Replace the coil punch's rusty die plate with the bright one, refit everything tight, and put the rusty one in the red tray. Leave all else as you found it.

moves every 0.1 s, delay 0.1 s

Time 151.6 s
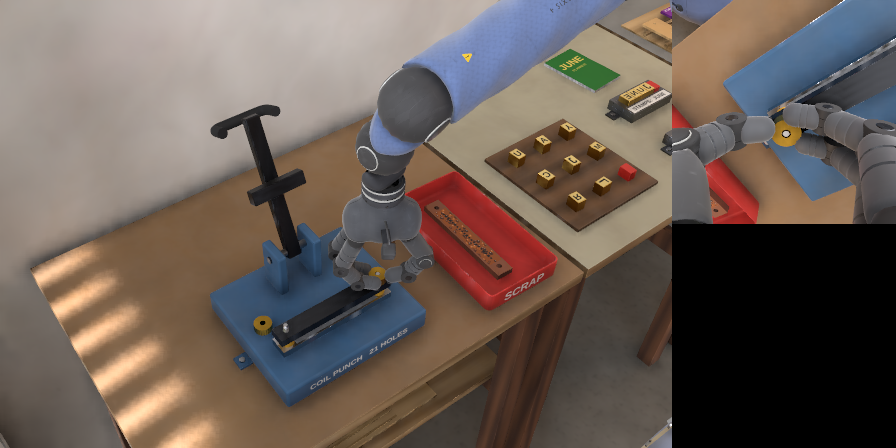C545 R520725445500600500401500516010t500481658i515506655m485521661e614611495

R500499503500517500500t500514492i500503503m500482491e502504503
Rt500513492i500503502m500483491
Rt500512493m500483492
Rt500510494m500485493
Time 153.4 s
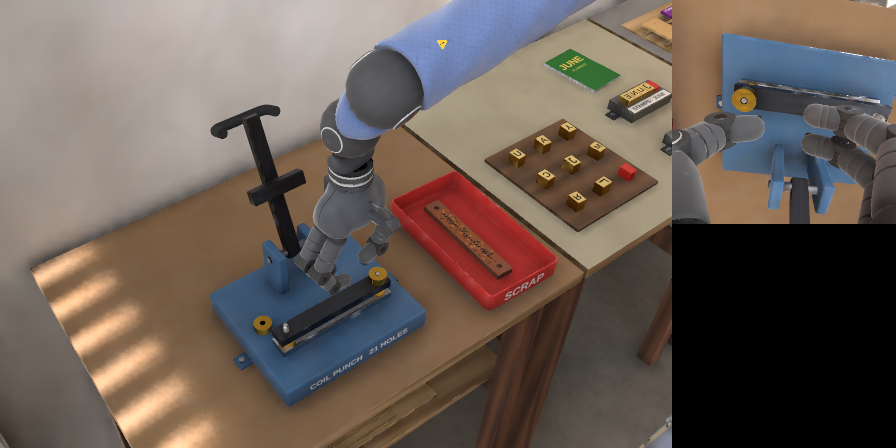C545 R508714439500600500437500422034t500471659i515527660m485528660e606595479

R483497490500449501500e487488480
R482497490500449501500e487488479
R482498491500450501500e486489478
R482499491500449501500e486489477
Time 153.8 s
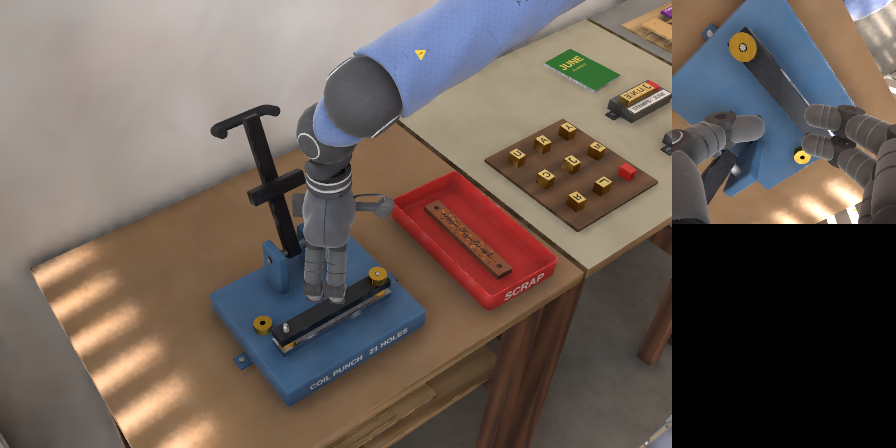C545 R501713436500600500508500400034t500471659i515527660m485528660e600589469

R482500492500449501500e485490476
R481501492500449501500e484490475
R481502493500449501500
R481503493500449501500
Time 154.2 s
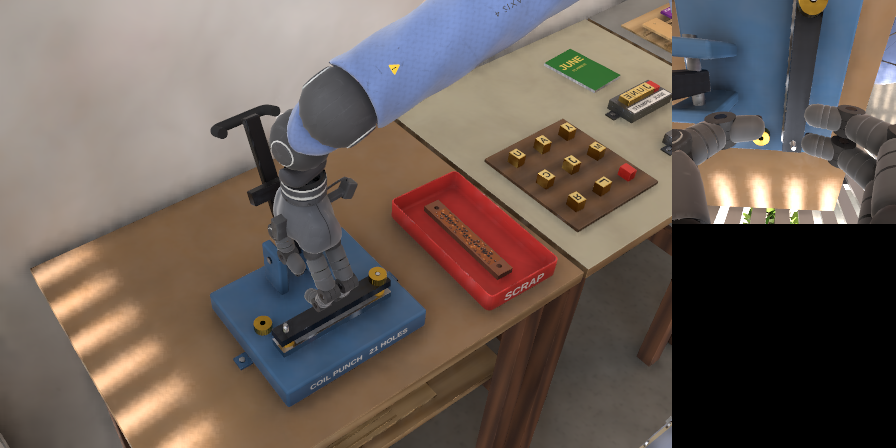C545 R493714432500600500574499433034t500471659i515527660m485528660e594584457

R480505494500448501500e482494473
R478506494500447501500e481494470
R477508495500447501500e480496470
R477510496500448501500e479500473
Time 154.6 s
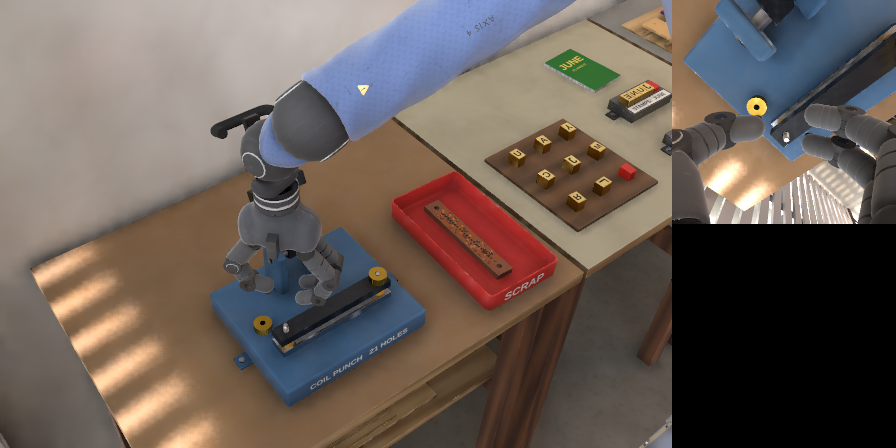C545 R484717430501600500600499505034t500471659i515527660m485528660e585581444

R482508497500457501500e483506488
R488506497500470501500e489509500
R494503499500484501500
hold
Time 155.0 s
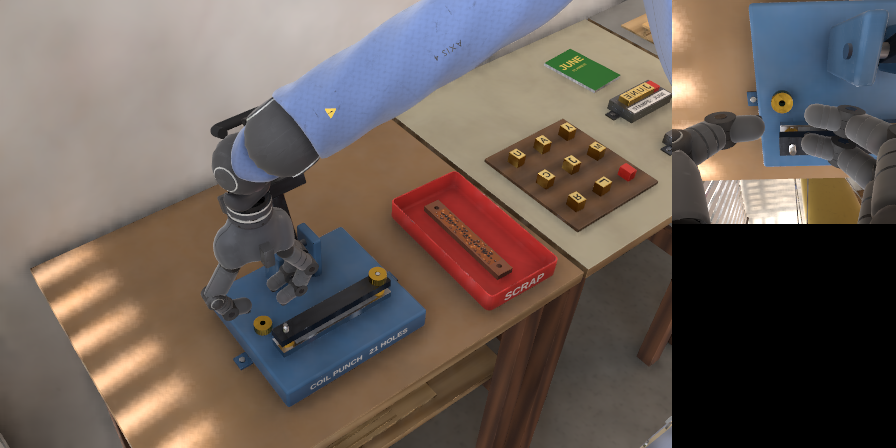C545 R477720429501600500582499557034t500471659i515527660m485528660e580584440

hold
hold
R500510500
R500522500e491517517
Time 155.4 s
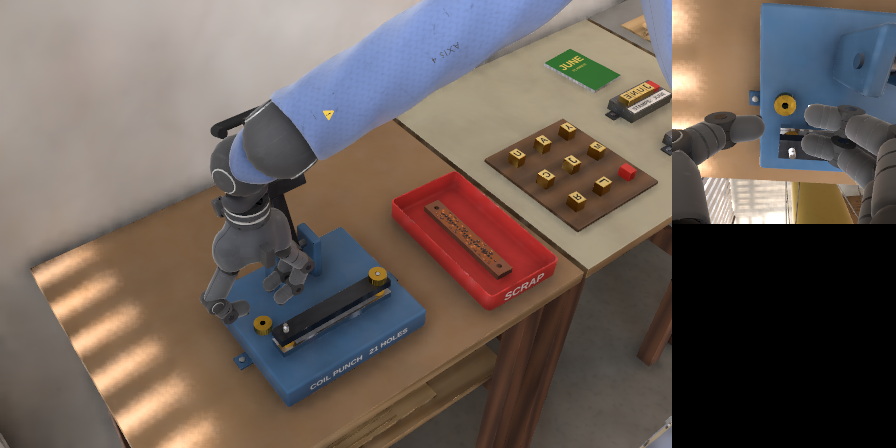C545 R476721429500600500581500559034t500471659i515527660m485528660e579584440

R500530500e488525524
R500530499t500505500i500496501m500496500e488523519
R501524498t500511500i500489501m500489500
R501514498t500505498i500497499m500496499
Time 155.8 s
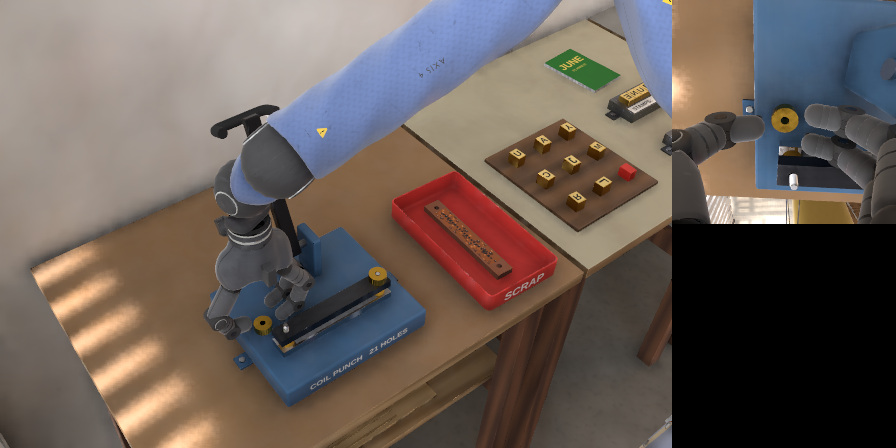C545 R476733430500600500581500559031t500473659i515526660m485526660e575593447

R500506499t500501500i500498500m500497500
Rt500497499i500499499m500499499
Rt500505497i500492498m500492498
Rt500513493i500486495m500486495
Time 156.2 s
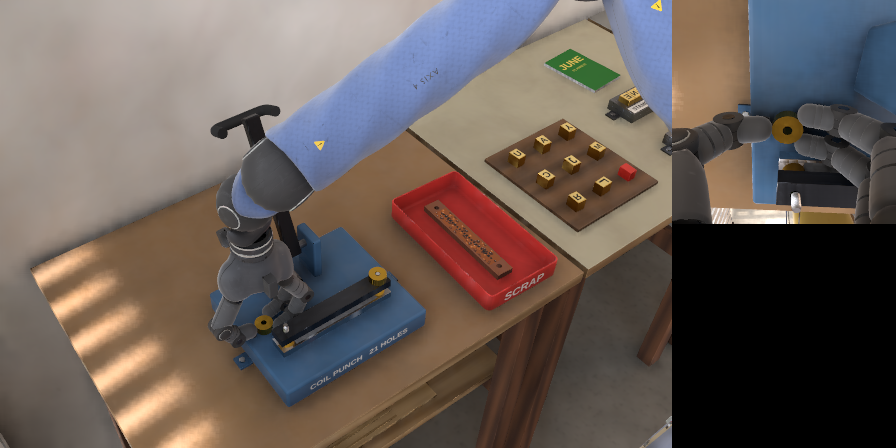C545 R476736429500600500581500559021t500477658i515521659m485521659e574593448

Rt500518491i500484493m500484493
Rt500516492
R500500499t500517491i500484493m500484493
R500497499t500517491m500484492
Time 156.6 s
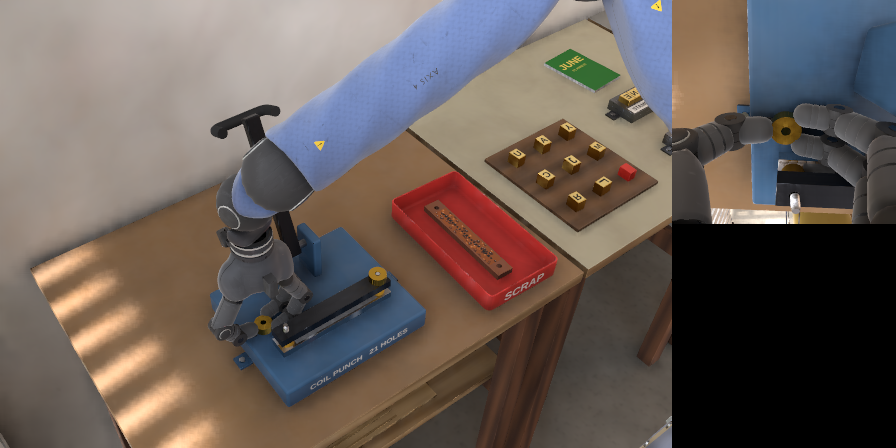C545 R476736430500600500581500559016t500480657i515518659m485518659e574593448

R500491499
R500476499500500501500t500516491
R501462500t500514492i500486492m500486492
R508461501t500512493i500487493m500487493
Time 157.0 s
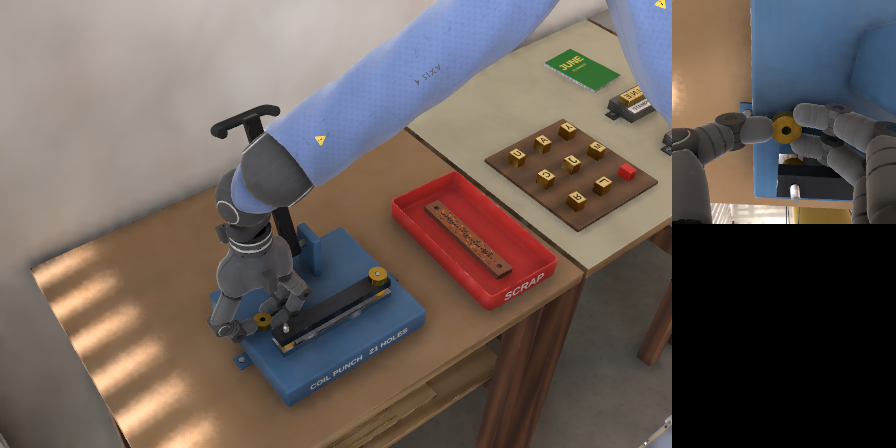C545 R476729430500600500581500559015t500480657i515517660m485518660e578589446

R514470502t500511494i500488494m500488494
R511484502t500510495i500489494m500489494
R504495501
Rm500490495
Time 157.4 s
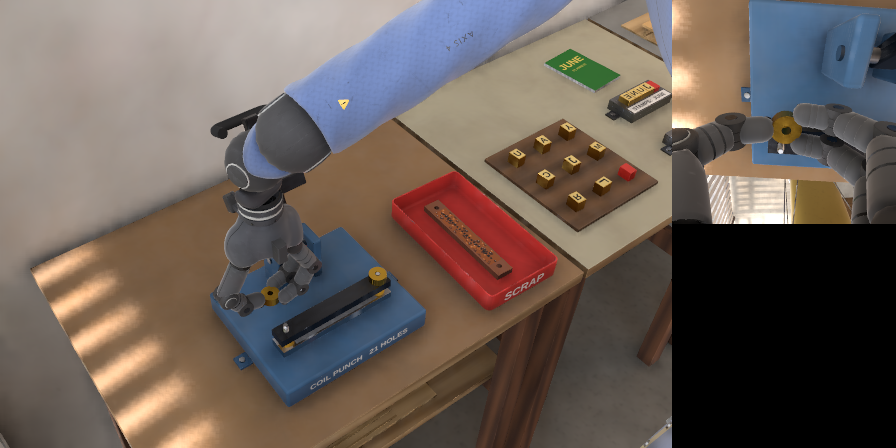C545 R480719430499600500581501559015t500480657i515517660m485517660e584584447

Rt500509496i500490495
R501499497
R505499491
R509499483m500491495
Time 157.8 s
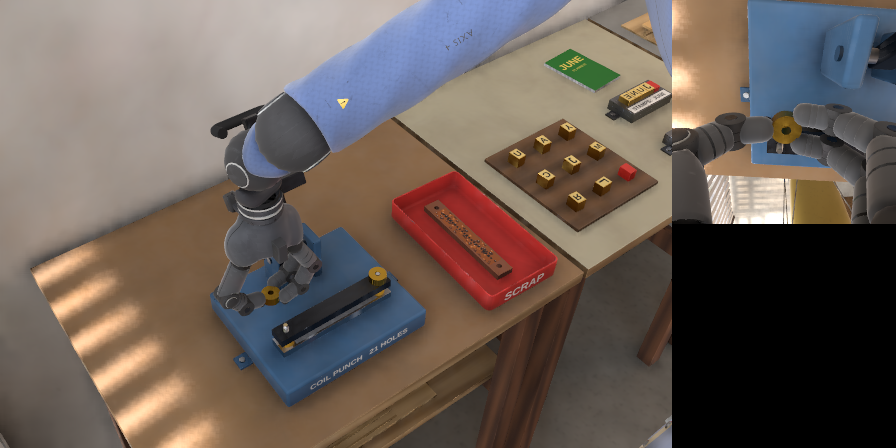C545 R481719430500600500581500559015t500480657i515517660m485517660e584584447

R512500478t500508496
R513501477e502496497
R508504486
R503506494
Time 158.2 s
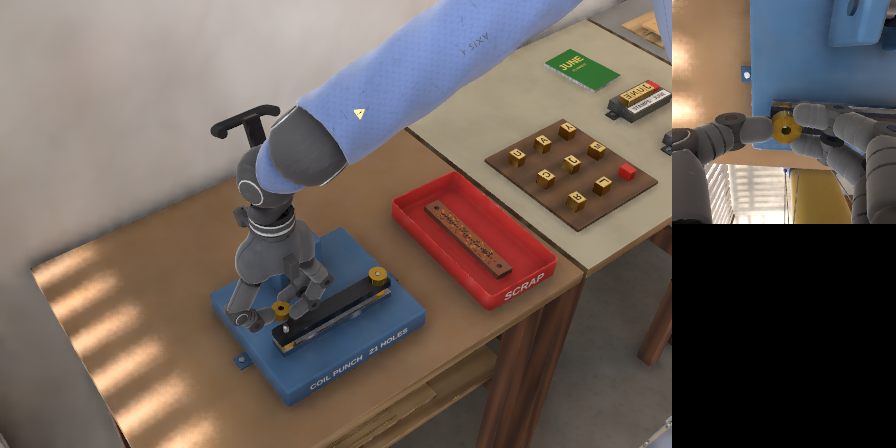C545 R486720422499600500581500559015t500480657i515517660m485517660e585582445

R500509498
R500510499t500506497i500493496m500493496
R500508499t500502499i500497499m500497499
R500505499500496500500t500499500i500501500m500501500
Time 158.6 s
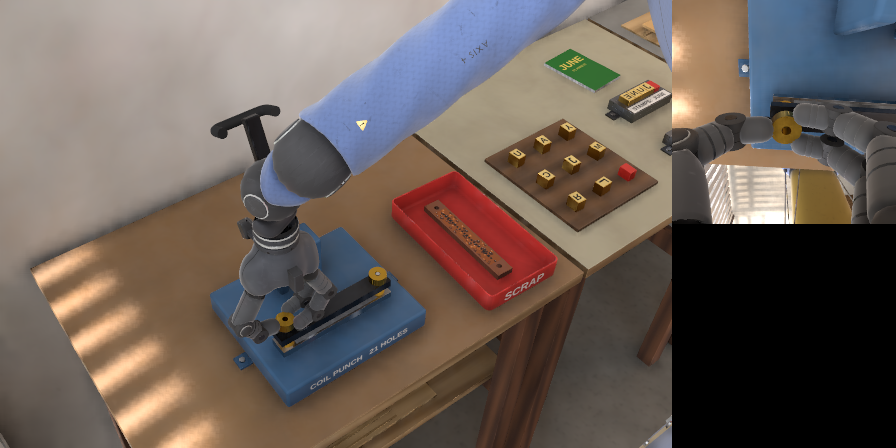C545 R486724421500600500581500559015t500480657i515517660m485517660e584584447

R500500499500478500500t500498500i500502500m500502500
R500499499500459500500t500497499i500504500m500504500
R500499499500450500500t500496500i500505500m500505500e499487475
R501498498500447501500t500496501i500505500m500506500
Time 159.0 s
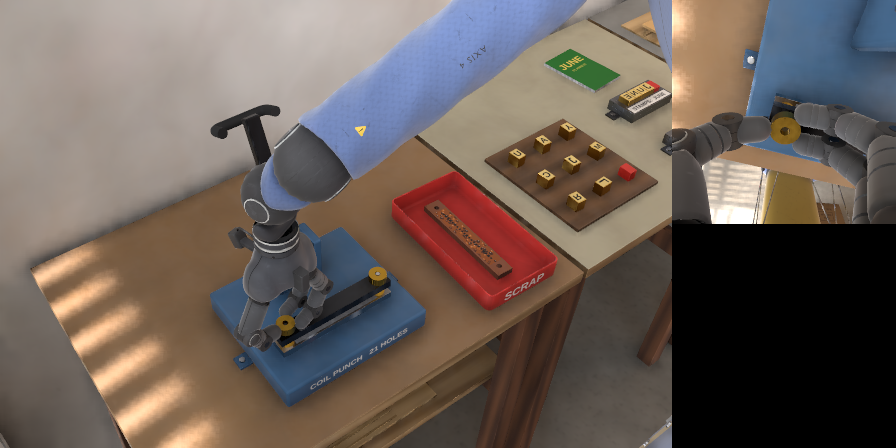C545 R486725421500600500551500586021t500476657i515520660m485520660e583580439

R501498499500446501500t500496501i500504500m500504500
R501498499500446500500t500499501m500502500
R500499500500449500500t500508501i500495500m500495500
R500499499500454501500t500507500i500495500m500495500e499498492
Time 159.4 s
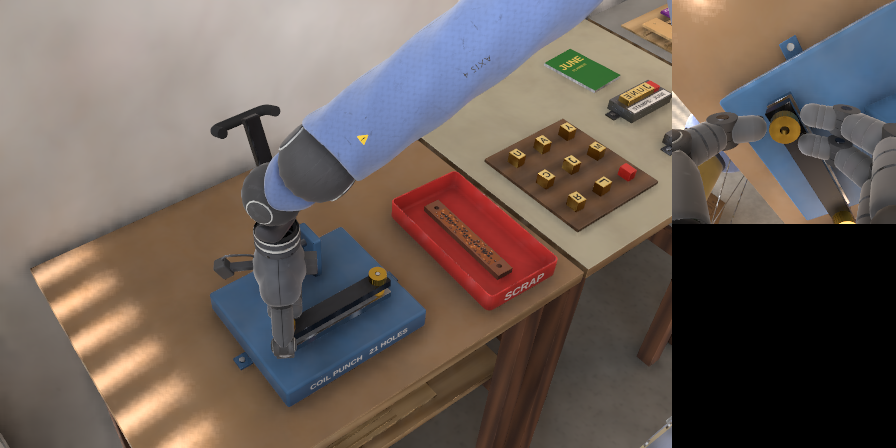C545 R486725421500600500474500597029t500473658i515524660m485525660e583575428

R500499499500458501500t500506500m500495500e500501500
R501499501500471500500t500498500i500496500m500495500
R501499500500488500500t500504497i500497498m500497498e498502503
Rt500512493i500491495m500492495
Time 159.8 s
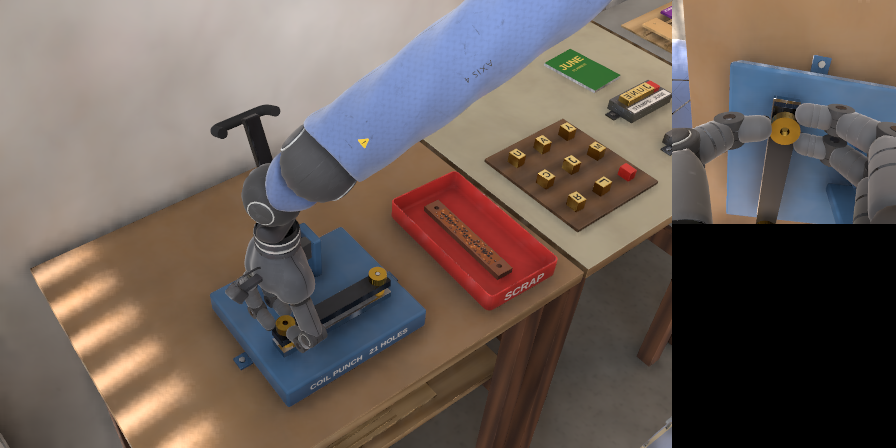C545 R486725421500600500430500572019t500477659i515518660m485519660e584575427

R500499500500500500500t500519489i500487493m500488493
Rt500517490i500489494
R500498499500501500500t500518489i500487493m500486492
R500498500499516500500m500486493
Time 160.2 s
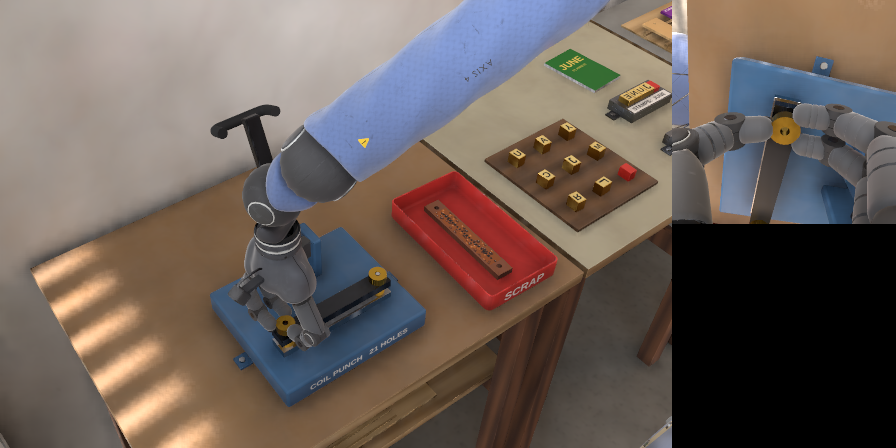C545 R486725421500600501430499571016t500479658i515517659m485519659e584575428

R500498500499538499500t500519489i500485493m500485492
R500498500500551499500t500518490i500486494m500485493
R500499499500554499500
R500499499500553500500t500517491i500487494m500486493e499515527
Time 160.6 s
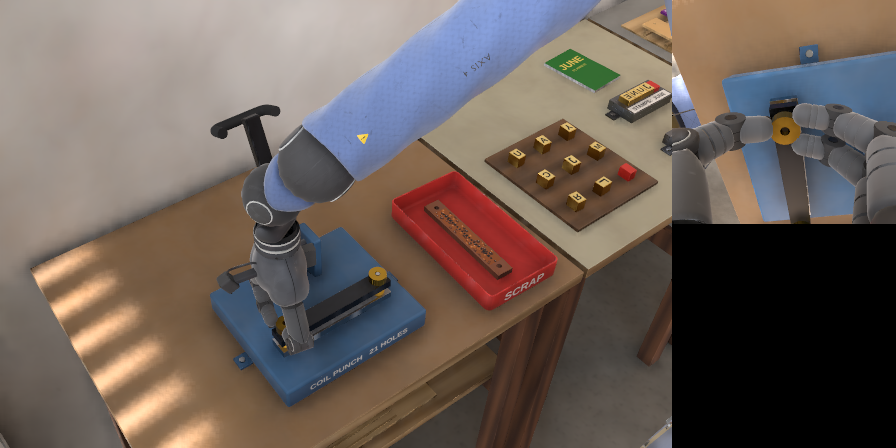C545 R486725421500600501478499598016t500479658i515517659m485519660e584580438

R500499499499552500500t500515492i500488495m500487494
R500499499499552500500t500514492i500489495m500488494
R500500499499552499500t500513493i500490495m500489494e497518525
R500500499499552499500t500512493
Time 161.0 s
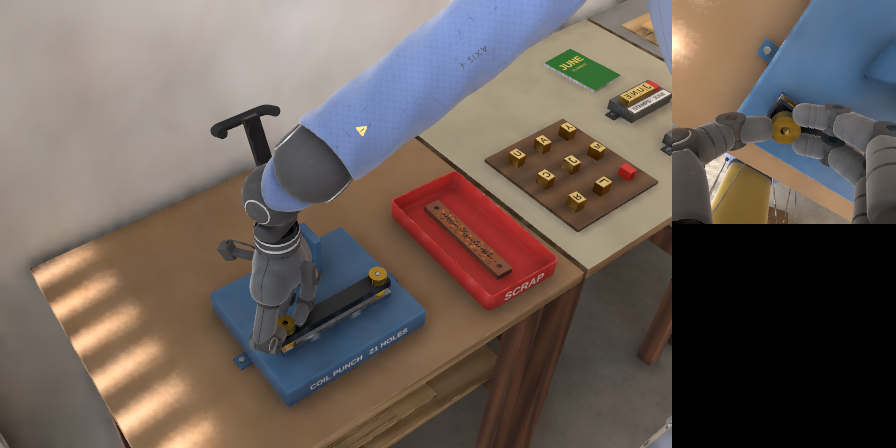C545 R486725421500600501553500585016t500479658i515517659m485519660e583586448

R500500499499553500500t500512494i500491496m500490495
R500500499500553500500e498519524
R500500499500552500500t500511494
R500500499500552500500i500492496
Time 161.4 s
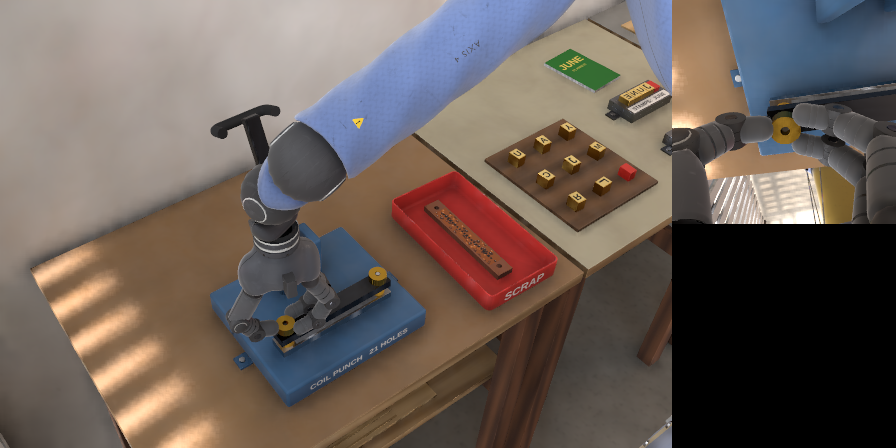C545 R486725422500600501598500522016t500479658i515517659m485519660e582593458

R500500499500552500500e498520520
R500500499500551500500
R500500498500551500500
R500500499500550500500e497519517
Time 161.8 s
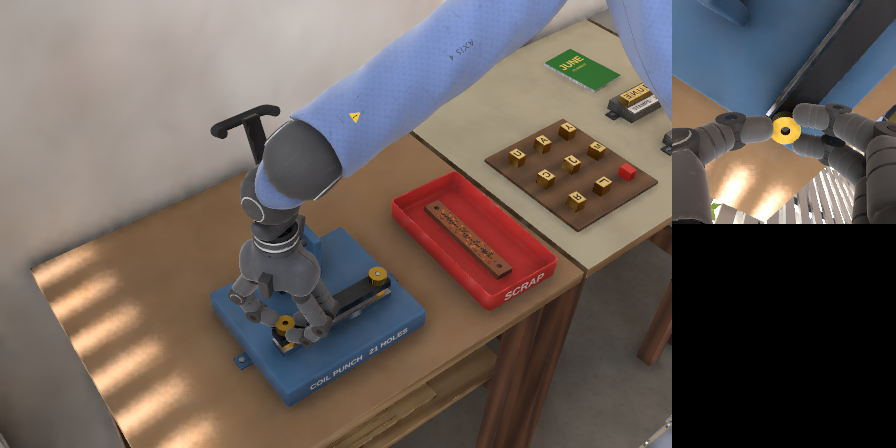C545 R486725422500600500586500448016t500479658i515517659m485519660e581602466

R500500499500550500500
R500500498501550500500t500512494i500491496m500489495e496518513
R500500498501550500500
R499500498501550500500e496518511
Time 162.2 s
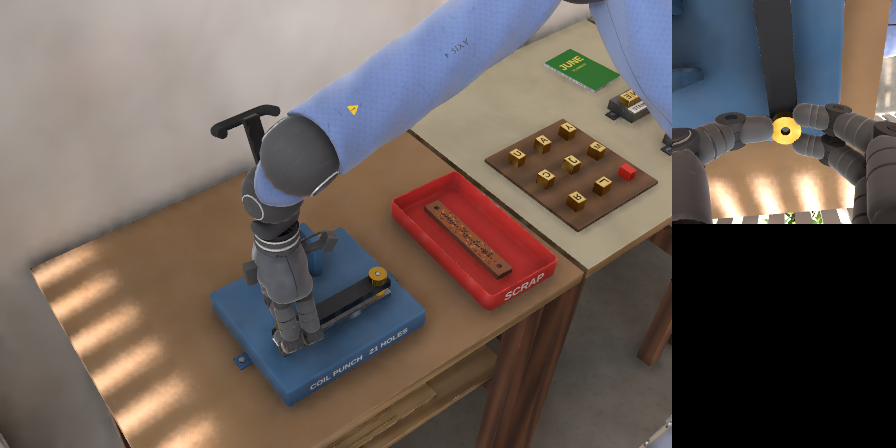C545 R486725422500600500527500404016t500480658i515517659m485519660e580609472

R499500499500550500500
R499500499501550500500e496517510
R499500499501550499500
R499501498501550499500e495515506
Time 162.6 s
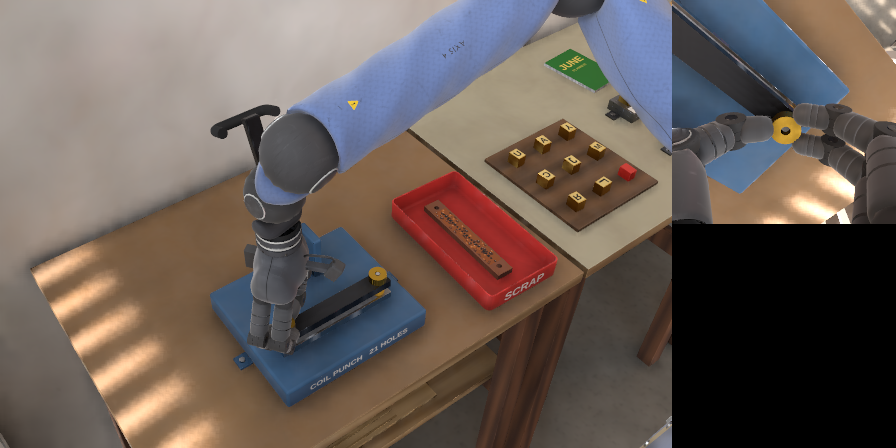C545 R487725422500600500455500411016t500480658i515517659m485519660e579616476

R499501499501550499500
R499501499501550499500
R499501499501550499500t500511495m500490495e495515506
R499501499501548499500t500505498i500496498m500495498e496511504
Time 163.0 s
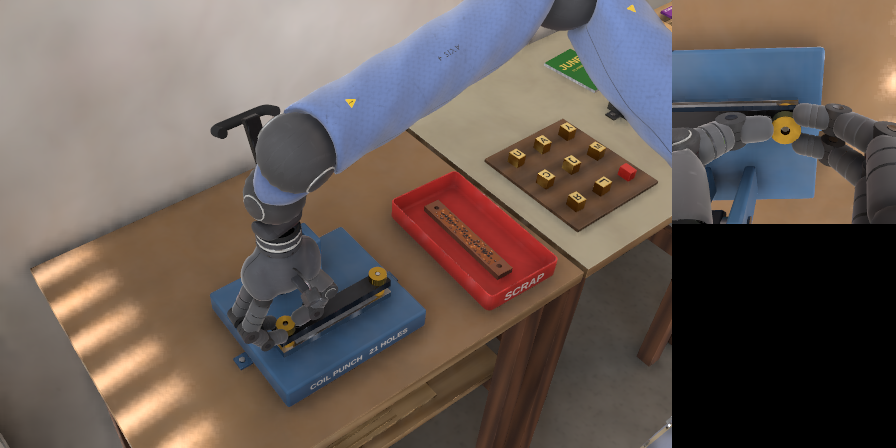C545 R487725421500600500406499465016t500480658i515517659m485519660e578623480

R499501499500546499500t500500499i500501500m500500501e499497497
R499501499500541499500t500498500i500502500m500502500e500494496
R500500499501511499500t500498499i500504500m500504500
R499500499500475500500t500496500i500504500m500505500
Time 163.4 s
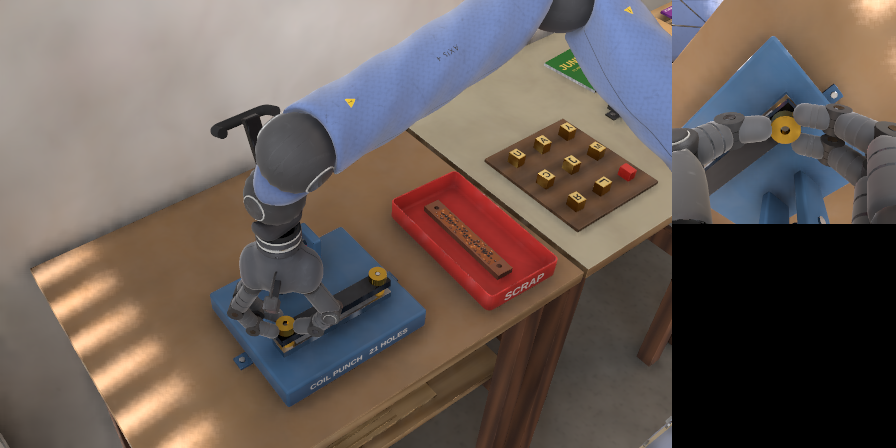C545 R486725421500600500403500525019t500478658i515518659m485519660e577621479

R500499499500455500500t500496500i500506500m500505500e503487494
R501499500500450500500t500497500
R500498499500449501500i500503501e503484491
R499499499500450501500
